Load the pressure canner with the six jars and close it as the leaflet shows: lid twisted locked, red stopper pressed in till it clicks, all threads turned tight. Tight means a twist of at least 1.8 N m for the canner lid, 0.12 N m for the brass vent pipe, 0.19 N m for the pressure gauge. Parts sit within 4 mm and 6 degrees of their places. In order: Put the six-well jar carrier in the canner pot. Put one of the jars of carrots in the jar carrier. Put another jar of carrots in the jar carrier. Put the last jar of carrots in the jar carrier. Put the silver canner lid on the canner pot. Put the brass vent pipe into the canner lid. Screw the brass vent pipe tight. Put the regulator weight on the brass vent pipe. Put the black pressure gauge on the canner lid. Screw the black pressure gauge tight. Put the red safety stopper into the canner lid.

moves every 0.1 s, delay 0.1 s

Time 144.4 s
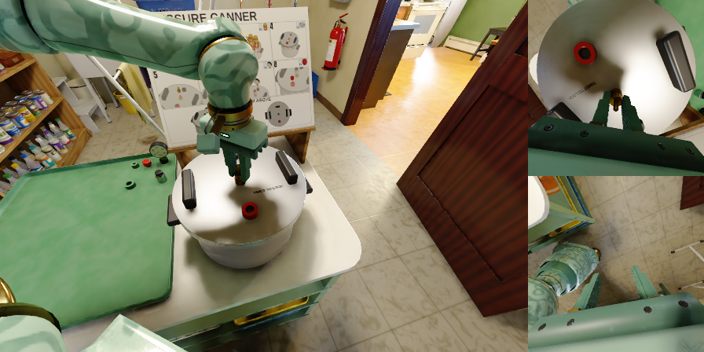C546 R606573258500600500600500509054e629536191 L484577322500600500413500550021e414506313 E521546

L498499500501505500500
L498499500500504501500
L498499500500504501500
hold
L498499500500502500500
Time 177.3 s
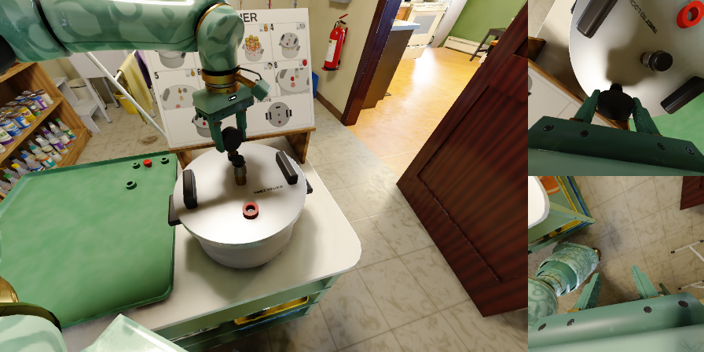C546 R606574258500600500600500509054e629536191 L479572343500600501418501443055e411512315 E521546

L499499501500553500500
L499499501500553500500
L500499501500553500500e502494498
L500499501500540500500
L500499501500518500500
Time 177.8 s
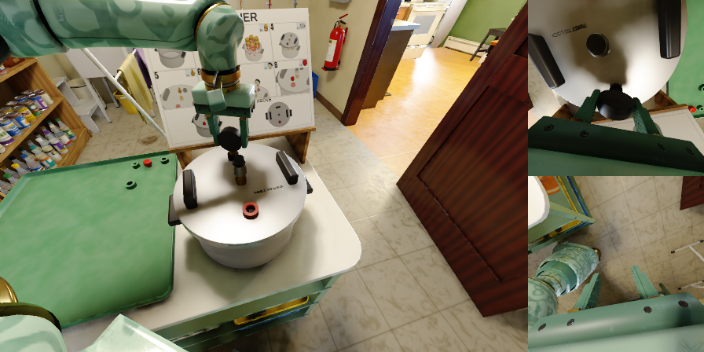C546 R606574258500600500600500509054e629536191 L479571343500600500405500531055e412510314 E521546

hold
hold
L500500500500500500500
hold
hold
hold
L500500500500500500500
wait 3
L500500500500500500518
hold
hold
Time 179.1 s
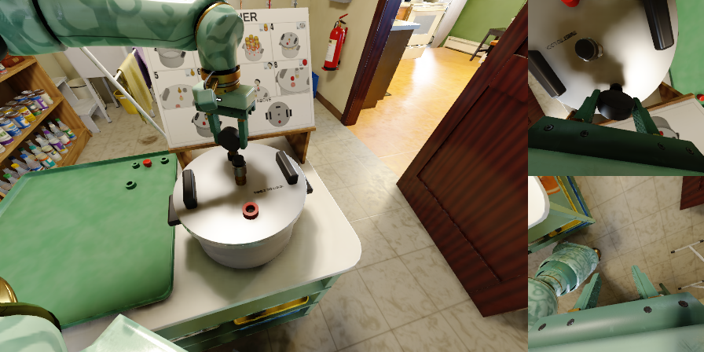C546 R606574258500600500600500509054e629536191 L478572343500600500406500535071e412510314 E521546

hold
L500499499500499500500
L500499500500484500500
L500499501500463500500
L499499501500450500500
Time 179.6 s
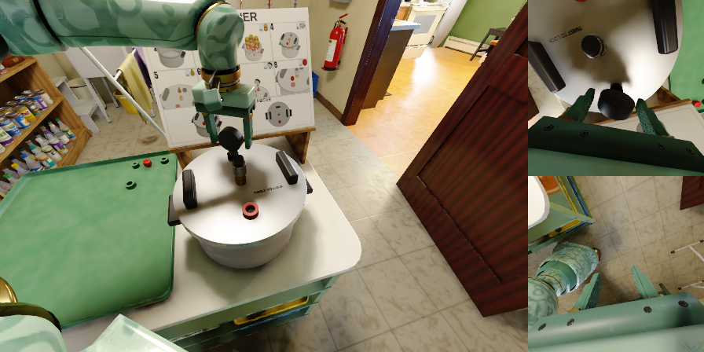C546 R606574258500600500600500509054e629536191 L479571343500600500400500510073e412510314 E521546

L499499500500447500500
L500499499500446500500
L500499499500447500500
L500500499500447500500
L500500500500448500500
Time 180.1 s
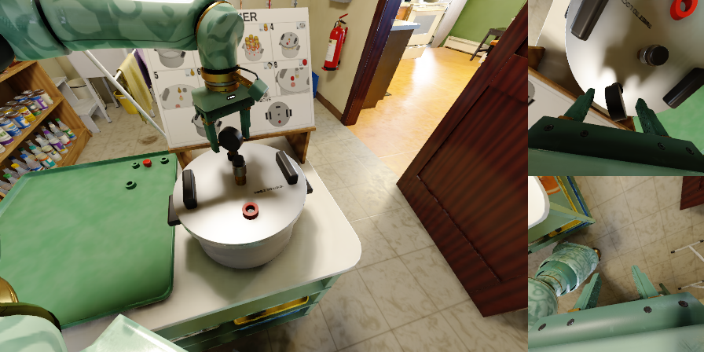C546 R606574258500600500600500509054e629536191 L479571343500600501437500422073e411512315 E521546

L499500500500448500500
L499499500500448500500e500500500
L500499499500448500500
L500499499500447500500
L500500499500447500500
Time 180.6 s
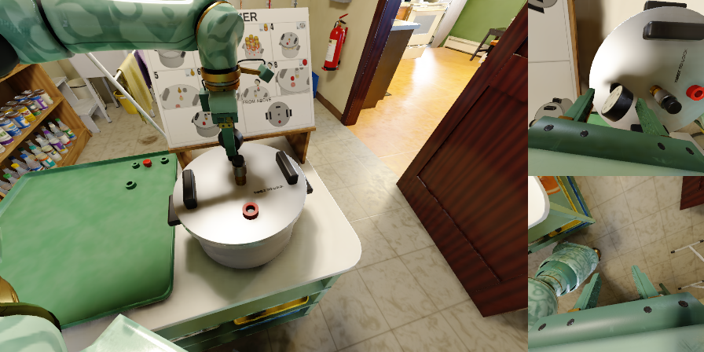C546 R606574258500600500600500509054e629536191 L479571343500600500529500404073e411513315 E521546

L500500500500447500500
L500500500500447500500
L500499500500447500500
L499500499500448500500
L499500499500448500500
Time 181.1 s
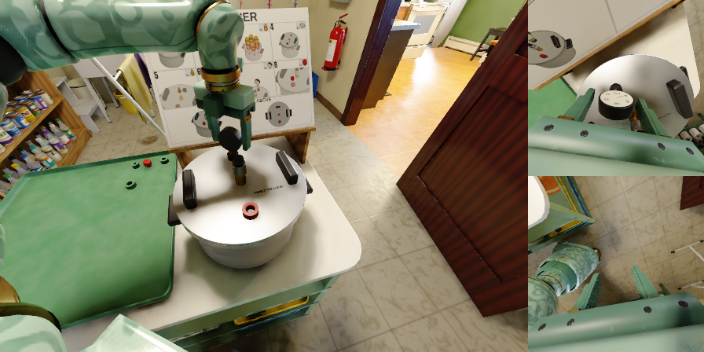C546 R606574258500600500600500509054e629536191 L479571343500600500596500471073e411516316 E521546

L500500499500447500500
L500499499500448500500e501502501
L500499500500447500500
L500499500500448500500
L499500500499447500500
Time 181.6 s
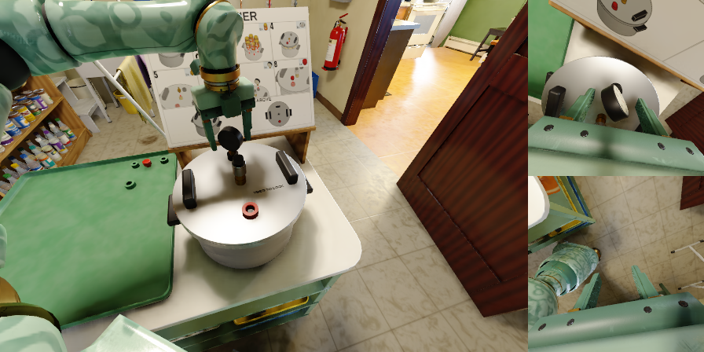C546 R606573258500600500600500509054e629536191 L479571343500600501577499563073e410518316 E521546

L499500499499447500500
L500500500500463500500
L500499499500484500500
L500499499
hold
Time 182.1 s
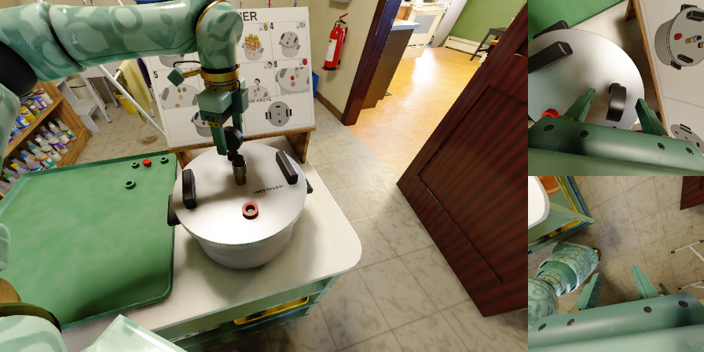C546 R606573258500600500600500509054e629536191 L478571343500600500533499594073e410520317 E521546

L500500500500501500460
L500500500500501500460
L500500499500500500460
L499500499500500500460
hold
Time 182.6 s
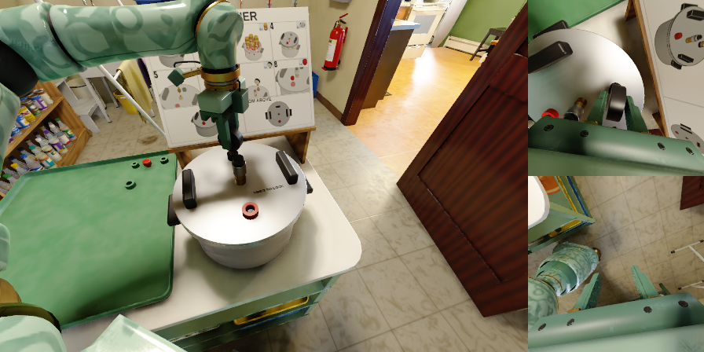C546 R606573258500600500600500509054e629536191 L479571343500600500534500594020e410520317 E521546

hold
L500499501500501500500
L500499501500516500500
L500499500500537500500
L500499500500550500500e500491497
L499499500501554500500
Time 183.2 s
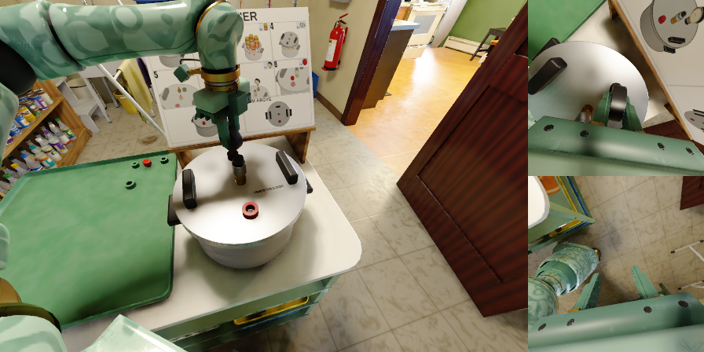C546 R606573258500600500600500509054e629536191 L479571343500600500572500570020e411518316 E521546

L499499500501553500500
L500499501501553500500
L500499500501553500500
L500499500501553500500
L500499500501553499500
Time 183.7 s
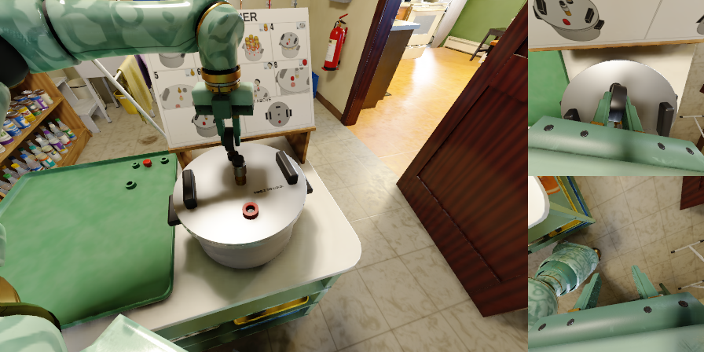C546 R606574258500600500600500509054e629536191 L479571343500600500598500479020e411516316 E521546

L500499500500554499500
L500499500500553499500
L500499500500553499500
L500499500500553499500
L500499500500553499500
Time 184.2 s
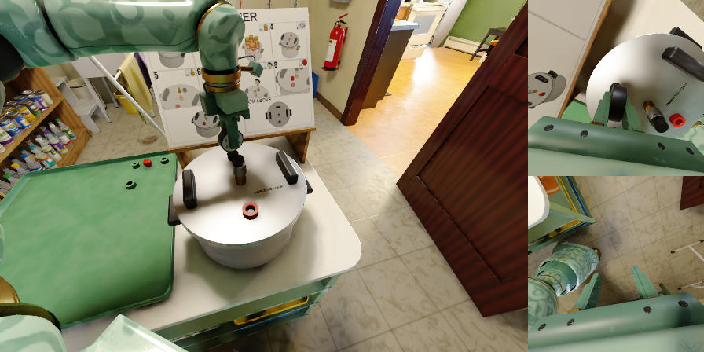C546 R606574258500600500600500509054e629536191 L479571343499600500536501407020e411514315 E521546

L500499500500554499500e501494498
L500499500500554499500
L500499500500554499500
L500499500500553499500
L500499500500553499500
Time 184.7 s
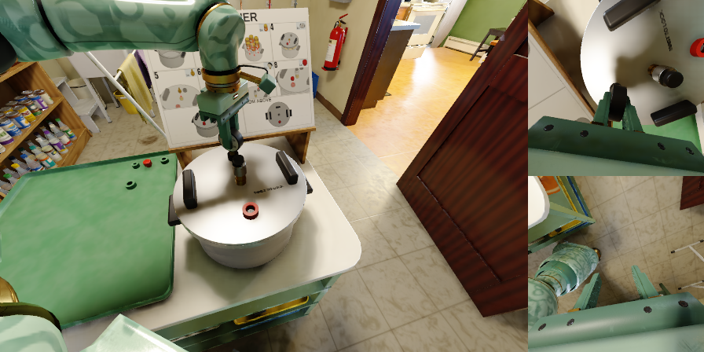C546 R606574258500600500600500509054e629536191 L479572343499600501442500419020e412512315 E521546

L500499500500554499500
L500499500499553499500
L500499500499552499500
L500499500499553499500
L500499500499553500500
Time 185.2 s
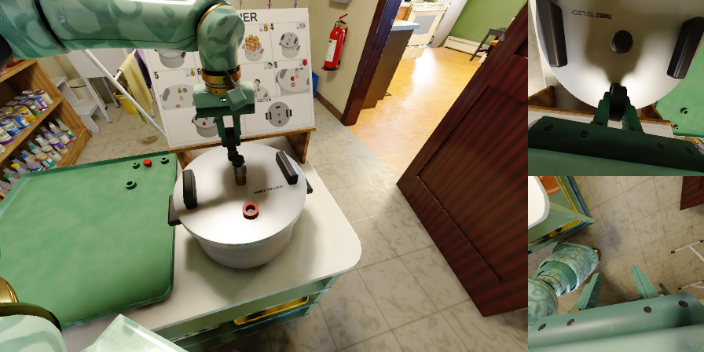C546 R606574258500600500600500509054e629536191 L479572343500600501400500504020e412511314 E521546

L500499500499538500500
L500499500499517500500
hold
hold
L500499500499499500540
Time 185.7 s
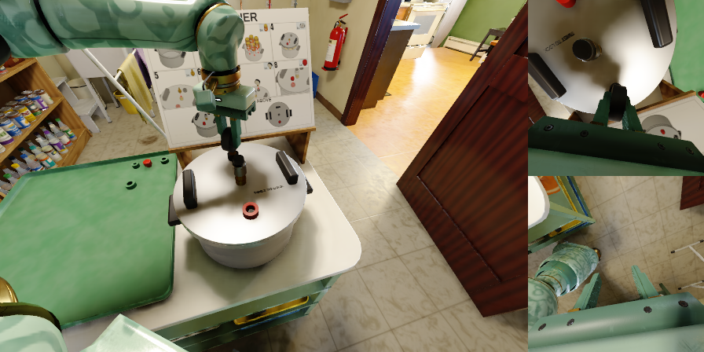C546 R606574258500600500600500509054e629536191 L479572343500600501408499538020e412510314 E521546

L500499500499499500540
L500499500499499500540
L500499499500500500515
hold
hold
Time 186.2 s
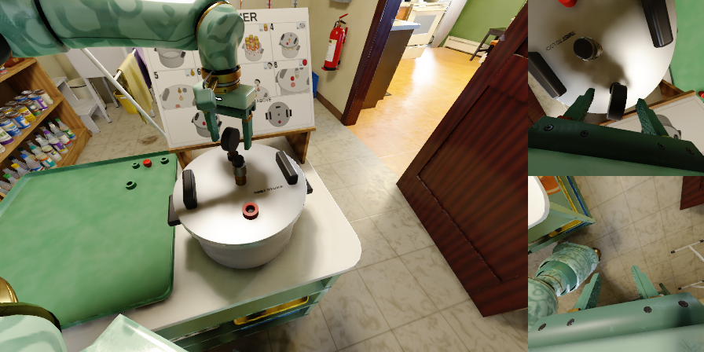C546 R606574258500600500600500509054e629536191 L479571343500600501407500538074e412510314 E521546

L499500500500499500500
L499500500500484500500e500498499
L500500500500463500500
L500499499500451500500
L500500499500448500500
L499500499500447500500
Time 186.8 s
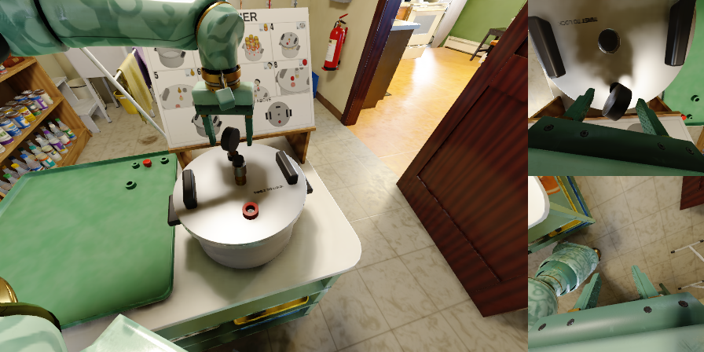C546 R606574258500600500600500509054e629536191 L479571343500600501401500484074e412511314 E521546

L499499500500447500500
L500499500500447500500
L500500500500447499500
L500500499500447499500e499501500
L499499499500447500500
